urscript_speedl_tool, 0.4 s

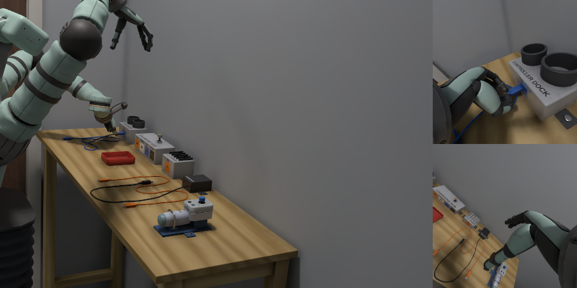R -222 187 1571, 0 100 0, 87 0 49, 81, tips 13 -10 103, 18 89 104, 3 90 105. L -333 590 2085, 44 87 24, 49 0 -87, 1, tips 14 -28 90, 16 -47 91, 5 -37 58. Base. Camera 614, 3 27 96, 100 -9 0

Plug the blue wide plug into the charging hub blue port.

speedl(in_tool([0.000, -0.005, -0.002, 0.00, 0.00, 0.00]), a=5) # right
rq_move(0) # right
set_thumb([0.000, 0.000, 0.000]) # right
set_index([0.000, 0.000, 0.000]) # right
set_middle([0.000, 0.000, 0.000]) # right
speedl(in_tool([-0.007, -0.004, -0.033, -0.01, 0.00, -0.02]), a=5) # left
rq_move(199) # left
set_thumb([0.000, 0.010, -0.002]) # left
set_index([-0.002, -0.013, 0.000]) # left
set_middle([0.000, 0.000, 0.006]) # left
set_base([0.000, 0.000, 0.000])
